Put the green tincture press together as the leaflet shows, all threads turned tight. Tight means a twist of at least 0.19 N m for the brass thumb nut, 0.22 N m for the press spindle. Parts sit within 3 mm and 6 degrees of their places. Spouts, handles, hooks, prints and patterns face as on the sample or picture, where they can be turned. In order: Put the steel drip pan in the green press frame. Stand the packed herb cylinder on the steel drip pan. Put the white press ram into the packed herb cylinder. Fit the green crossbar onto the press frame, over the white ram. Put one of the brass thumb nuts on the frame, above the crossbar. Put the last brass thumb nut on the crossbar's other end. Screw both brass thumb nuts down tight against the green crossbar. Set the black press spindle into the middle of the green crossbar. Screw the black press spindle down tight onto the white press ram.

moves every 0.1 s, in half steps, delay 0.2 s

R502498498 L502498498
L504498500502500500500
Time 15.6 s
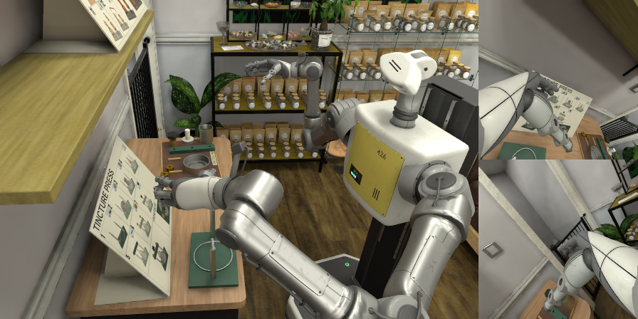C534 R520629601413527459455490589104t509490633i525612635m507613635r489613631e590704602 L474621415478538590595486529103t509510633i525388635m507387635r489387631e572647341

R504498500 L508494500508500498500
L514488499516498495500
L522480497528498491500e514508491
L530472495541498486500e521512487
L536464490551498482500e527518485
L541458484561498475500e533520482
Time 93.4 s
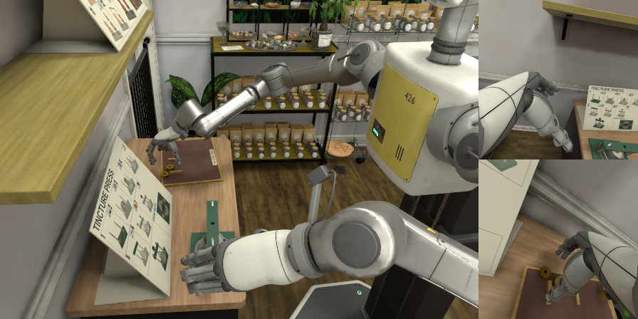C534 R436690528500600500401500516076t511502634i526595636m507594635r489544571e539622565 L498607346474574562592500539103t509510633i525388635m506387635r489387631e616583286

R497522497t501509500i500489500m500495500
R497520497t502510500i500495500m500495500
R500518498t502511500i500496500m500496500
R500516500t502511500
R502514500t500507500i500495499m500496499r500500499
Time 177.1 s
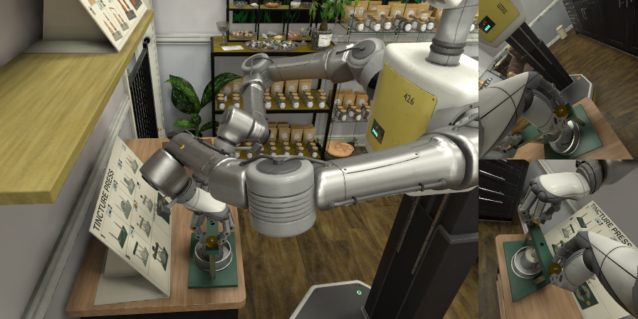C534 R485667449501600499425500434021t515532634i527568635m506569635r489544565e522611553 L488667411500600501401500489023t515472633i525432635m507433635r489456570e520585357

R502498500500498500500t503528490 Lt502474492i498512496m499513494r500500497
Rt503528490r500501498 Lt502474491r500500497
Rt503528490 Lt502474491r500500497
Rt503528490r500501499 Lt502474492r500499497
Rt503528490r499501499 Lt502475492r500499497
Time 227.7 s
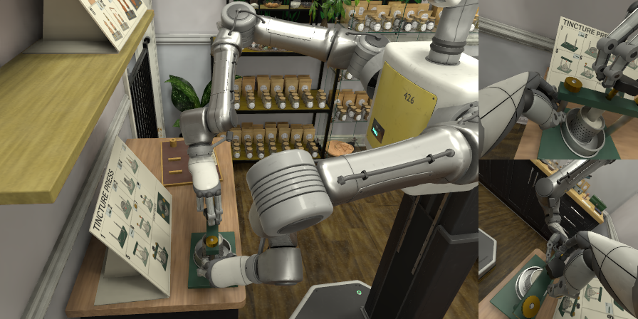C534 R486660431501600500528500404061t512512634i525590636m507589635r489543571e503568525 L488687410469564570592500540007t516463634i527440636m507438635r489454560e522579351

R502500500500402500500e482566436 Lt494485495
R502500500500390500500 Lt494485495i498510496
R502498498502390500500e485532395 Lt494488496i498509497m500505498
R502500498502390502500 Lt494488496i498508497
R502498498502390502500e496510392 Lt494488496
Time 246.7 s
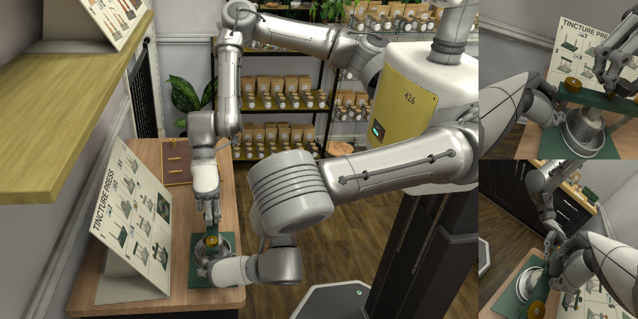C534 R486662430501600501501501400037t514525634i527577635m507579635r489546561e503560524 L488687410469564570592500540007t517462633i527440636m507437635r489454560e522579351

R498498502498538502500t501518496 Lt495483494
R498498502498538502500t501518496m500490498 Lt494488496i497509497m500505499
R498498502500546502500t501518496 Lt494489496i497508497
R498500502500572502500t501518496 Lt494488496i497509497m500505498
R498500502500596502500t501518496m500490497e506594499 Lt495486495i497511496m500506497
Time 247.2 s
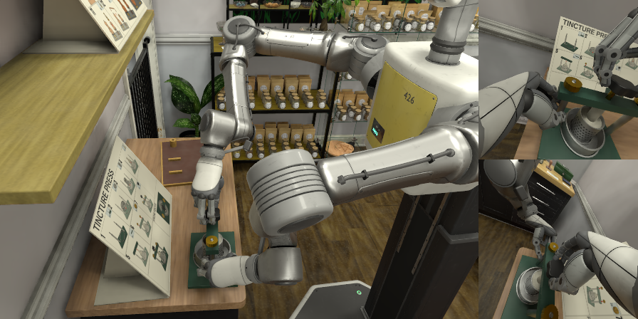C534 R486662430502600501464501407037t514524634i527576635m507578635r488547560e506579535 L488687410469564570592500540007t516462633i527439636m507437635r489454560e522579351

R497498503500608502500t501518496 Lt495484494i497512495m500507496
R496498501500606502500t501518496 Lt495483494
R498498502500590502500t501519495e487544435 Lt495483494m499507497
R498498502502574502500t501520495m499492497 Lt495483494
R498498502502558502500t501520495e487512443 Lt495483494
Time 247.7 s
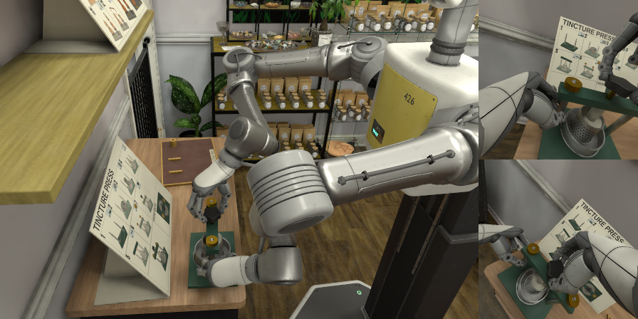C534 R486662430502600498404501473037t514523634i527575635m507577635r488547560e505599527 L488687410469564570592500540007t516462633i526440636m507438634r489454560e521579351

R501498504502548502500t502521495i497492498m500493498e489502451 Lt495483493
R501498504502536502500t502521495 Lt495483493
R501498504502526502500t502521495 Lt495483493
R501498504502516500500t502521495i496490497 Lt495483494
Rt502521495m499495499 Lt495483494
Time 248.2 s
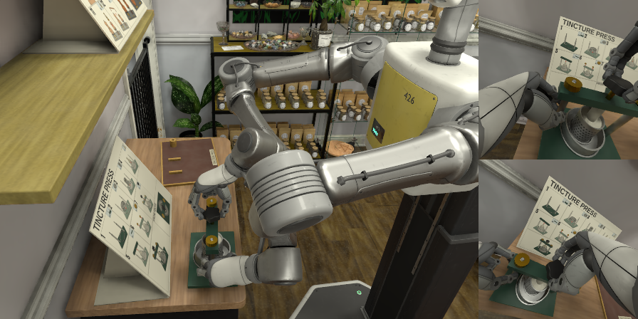C534 R486662430500600498401500512038t514522634i527577635m508576635r488547560e503603517 L487687411469564571592500540007t517462633i526440636m507438634r489454560e521579351

Rt502521495 Lt495483494
Rt502521495i497488497 Lt495483494
Rt502515497i498492498m500497499 Lt495483494
Rt500504500i500497500m500499500 Lt495483494
Rt500499500i501500500m500501500 Lt495483494
Ri500501500 Lt494483494
Rm500502500 Lt494483494
Rt500501500i499502500m500502500 Lt494483494
Rt500498500i500503500m500504500 Lt494483494
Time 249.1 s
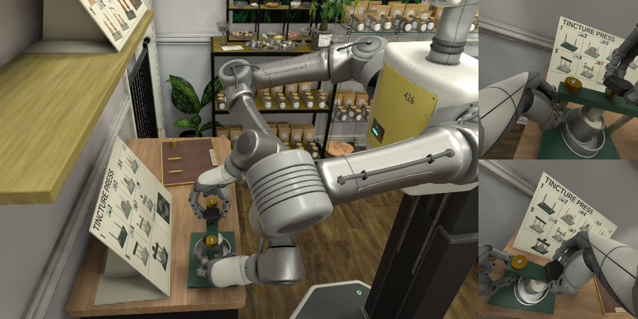C534 R486662431500600499401501515043t513519634i527579635m507577635r488547560e503603516 L488687410469564570592500540007t517462633i526440636m507438634r489454560e522579351

Rt499495499i500507500m500508500r500498504 Lt494483494
Rt499491499i499509500m500511500r500499505 Lt494483494
Rt499494499r500499506 Lt494483494
Rt500498500r501499506 Lt494489497i498509497m500504499
Rr501499505 Lt494489496
Rr501498504 Lt494488496
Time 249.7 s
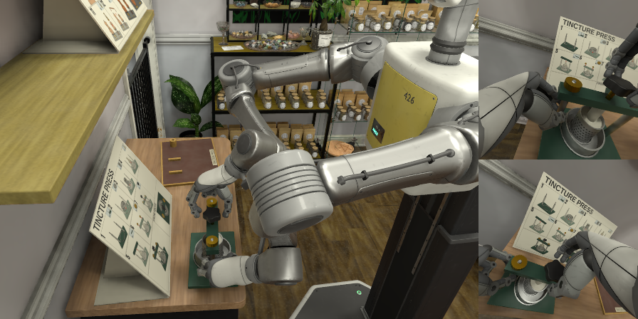C534 R486662431500600499401501515061t512511633i526588635m507588635r488545566e503603516 L488687410469564570592500540007t516462633i526440635m507438634r489454560e522579351

Lt494488496
R502498500 Lt494488496
Rr500500501 Lt494488496
Lt494488496
Rm500501500 Lt496491498i499506498m500503499
Lt499498500i500502500m500501500
Lt500501500i500499500m500499500
hold
Lt500501499i499499499m500499499
Li500499500m500499500
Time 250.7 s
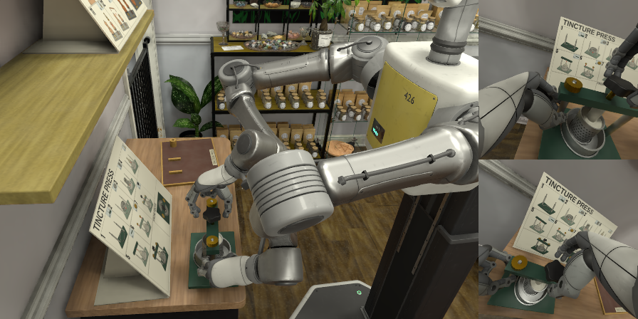C534 R486662430500600499401501515061t512512634i526589635m507590635r490543571e503603515 L488687410469564570592500540010t516465634i527439636m507437635r489454560e522579351

Lt500503500i500496500m500496500
Lt499507501i500491500m500492501r500501504
Lt498510501i499487500m500489501r500503506
Lt498512500i499487499m500489500r500502508
Lt499507500i499491500m500492500r500501507
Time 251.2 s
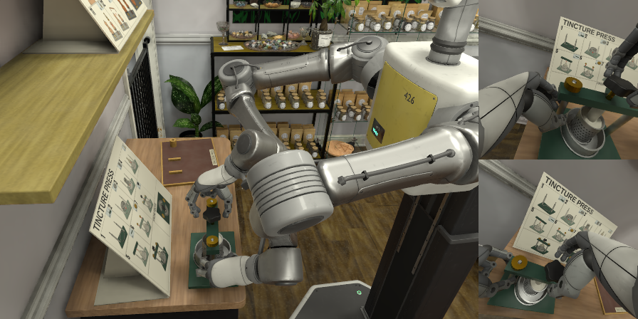C534 R486662430500600499401501515061t512512634i526589635m507590635r490543571e503603515 L488687410469564571592500540025t515471634i526430636m507429635r489455563e522579351

Li500496500r500500505
Lt500499500
Lt500499500
R502496500 L503498497
R502482502 L508494488r500500501e510502471
R503466503 L513488475e524504441
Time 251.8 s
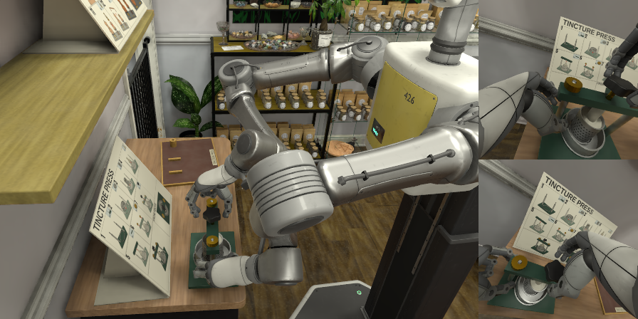C534 R486662430501600499401501515061t512512634i526589635m507590635r490543571e503603515 L488687410469564571592500540039t514477634i526421636m507421635r489456571e522579350

R507454513 L518482461e534500423
R514448526 L521478448
R523454546e504468544 L523474437
R527458566e510468563 L521468432
R530462577e516472572 L519466430e551468425
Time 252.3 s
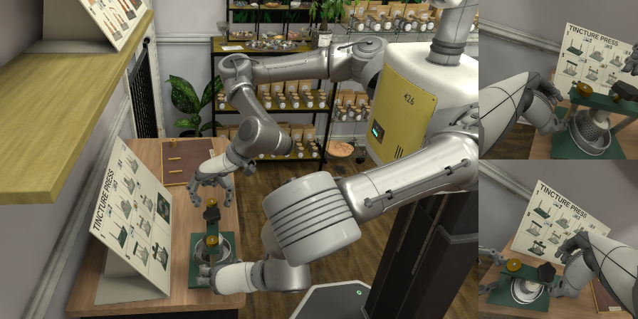C534 R487652435500600499401500515061t512512634i526589635m507590635r490543571e503596522 L492683400469564570592500540039t514477634i526421636m507421635r489456572e530576333

R530466577e521474573 L516468435e562476418
R527468566 L512472442e554480439
R524472554e522492552 L509476451
R517482537502498500500e526562533 L507482466
R510488526e537642510 L505488478
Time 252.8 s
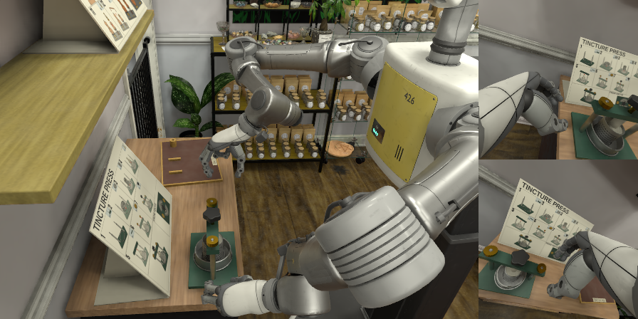C534 R495642453500600498401500515061t512512634i526589635m507590635r490543571e509590540 L496675382469564570592500540039t514477634i526421636m507421635r489456572e544569316

R504496518500502500500e530614497 L502494491
Re513546495
hold
hold
hold
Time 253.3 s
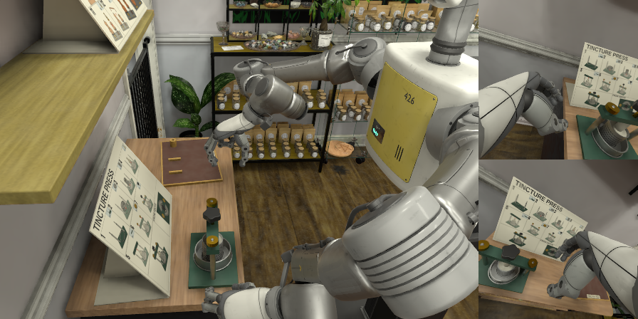C534 R496640459500600498401500515061t512512634i526589635m507590635r490543571e514610541 L496673378469564570592500540039t514477634i526421636m507421635r489456572e546567314

hold
R502498502
hold
hold
hold
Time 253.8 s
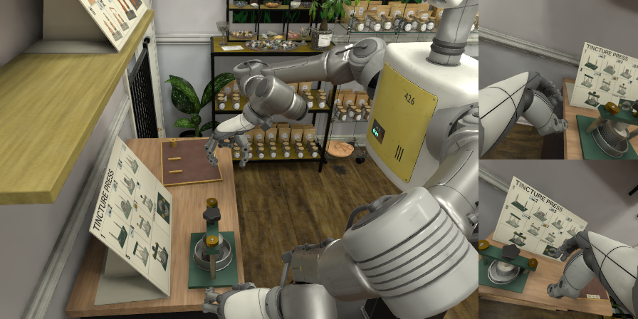C534 R496640458500600499401500515061t512512634i526589635m507590635r490543571e514610541 L496673378469564571592500540039t514477634i526421636m507421635r489456572e546567314

hold
hold
hold
hold
hold
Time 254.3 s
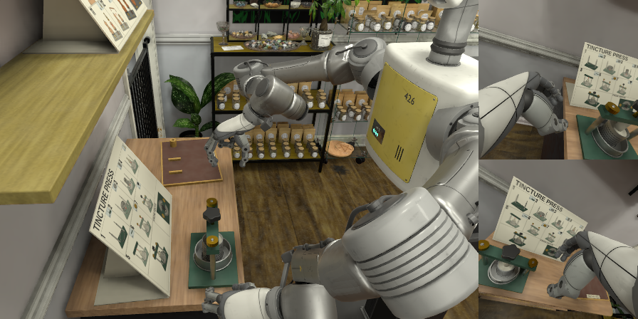C534 R496640458500600499401500515061t512512634i526589635m507590635r490543571e514610541 L496673378469564571592500540039t514477634i526421636m507421635r489456572e546567314

done
